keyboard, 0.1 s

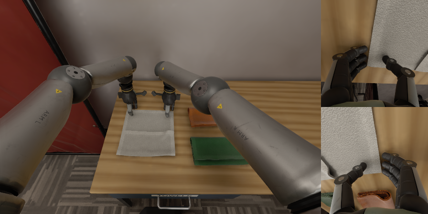R 45 642 528, -1 100 -8, 17 8 98, 37, tips 0 -28 145, 23 26 147, 0 26 147, -23 26 147. L -168 643 538, 1 100 -7, 8 -7 -99, 37, tips 0 28 145, 23 -25 146, 0 -26 146, -23 -26 146. Base. Head 0 49. Camera 1442, 0 75 66, 100 0 0

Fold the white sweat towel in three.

L> x1
